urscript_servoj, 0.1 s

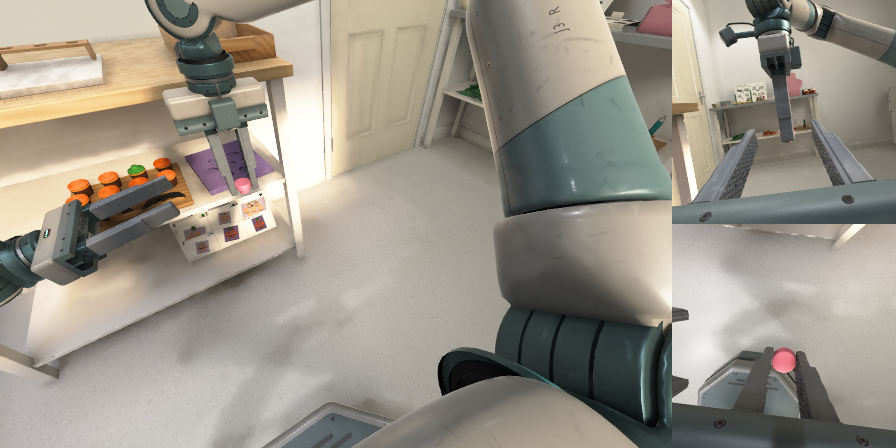R joints 130 24 -117 103 -56 76 66, 551 -99 779, 0 0 -100, 0 -100 0, 28. L joints 69 51 -77 111 3 32 -103, 553 23 798, 0 -98 17, -100 0 0, 70. Torso joints 340. Base. Camera 125 -41 1068, 61 -37 -70, -52 -86 0
servoj([2.2739, 0.4266, -2.0434, 1.8033, -0.9731, 1.3239, 1.1508]) # right
rq_move(200) # right
servoj([1.2019, 0.8815, -1.3424, 1.9452, 0.0504, 0.5539, -1.8051]) # left
rq_move(116) # left
set_torso([0.340])
set_base([0.000, 0.000, 0.0000])

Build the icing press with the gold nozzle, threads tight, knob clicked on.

servoj([2.2751, 0.4260, -2.0449, 1.8047, -0.9725, 1.3219, 1.1513]) # right
rq_move(219) # right
servoj([1.2059, 0.8832, -1.3485, 1.9463, 0.0567, 0.5537, -1.8111]) # left
set_torso([0.358])
set_base([0.000, 0.000, -0.0001])
